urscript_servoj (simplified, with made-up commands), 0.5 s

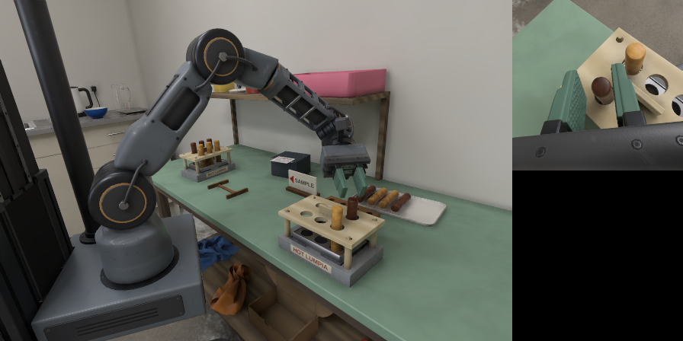R joints -9 36 92 -52 88 -47, 512 -80 908, -23 -83 -51, -96 26 0, 28. Torso joints 383. Base. Camera 189 -555 1155, 23 91 -34, 96 -26 -7
servoj([-0.1519, 0.6228, 1.6022, -0.8996, 1.5360, -0.8129])
rq_move(178)
set_torso([0.383])
set_base([0.000, 0.000, 0.0000])

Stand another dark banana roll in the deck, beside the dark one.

servoj([-0.0799, 0.6543, 1.3346, -0.5531, 1.5310, -0.9047])
set_base([0.000, 0.000, -0.0002])
